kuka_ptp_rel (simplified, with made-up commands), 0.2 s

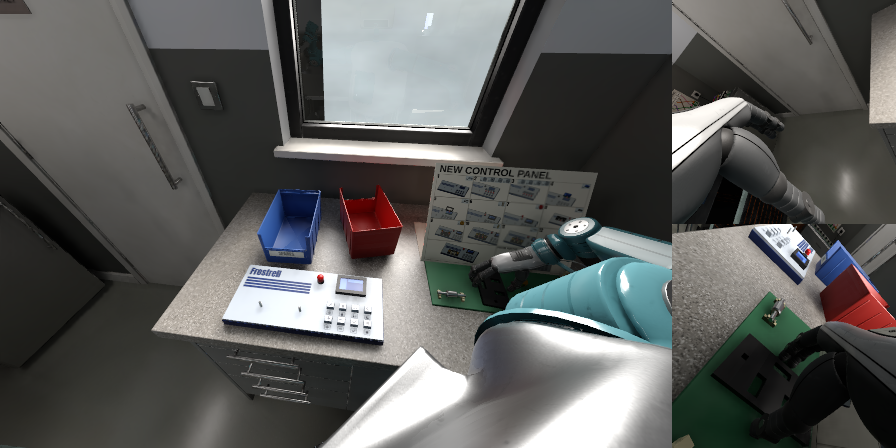R joints 110 124 -128 76 128 -66 -102, 134 -618 22, 1 0 -100, 77 64 1, 77, tips 15 0 124, 24 92 126, 7 93 125. L joints 72 65 -31 124 74 -104 45, 419 320 352, 0 0 -100, -100 0 0, 96, tips 15 12 123, 21 -106 124, 4 -106 125. Torso joints 409. Base. Head -37 41. Camera 105 -50 564, 60 -45 -66, -60 -80 0

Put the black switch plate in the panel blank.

R: PTP_REL {A1 0.17, A2 -0.13, A3 -0.20, A4 -0.24, A5 0.07, A6 -0.02, A7 -0.10}
R: GRIP(67.8)
R: SET_thumb({thumb_x 0.0, thumb_y 5.3, thumb_z -0.1})
R: SET_index({index_x 0.0, index_y -4.2, index_z 0.0})
R: SET_middle({middle_x 0.1, middle_y -5.3, middle_z 0.7})
L: PTP_REL {A1 0.10, A2 -0.12, A3 -0.06, A4 -0.01, A5 -0.04, A6 -0.11, A7 0.05}
